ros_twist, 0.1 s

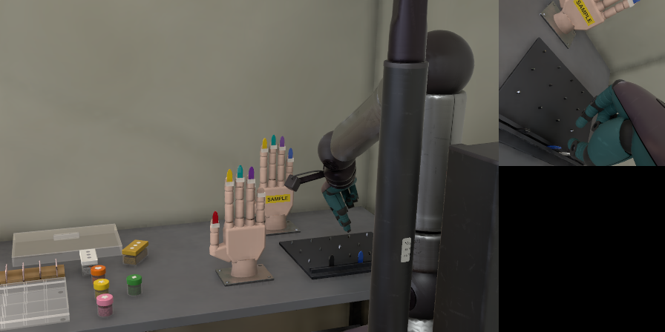R 449 -106 110, -8 -35 -93, 97 -24 1, 6, tips 15 32 124, 15 63 125, 7 43 74, -10 40 66, -22 39 60. Camera -708 657 616, 88 -40 -27, -42 -91 1

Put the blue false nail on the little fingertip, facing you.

twist: {linear: {x: -0.021, y: -0.065, z: -0.098}, angular: {x: 0.00, y: 0.00, z: 0.00}}
gripper: {position: 0.006}
thumb: {thumb_x: 0.000, thumb_y: 0.000, thumb_z: 0.000}
index: {index_x: 0.000, index_y: 0.000, index_z: 0.000}
middle: {middle_x: 0.000, middle_y: 0.000, middle_z: 0.000}
ring: {ring_x: 0.000, ring_y: 0.000, ring_z: 0.000}
little: {little_x: 0.000, little_y: 0.000, little_z: 0.000}
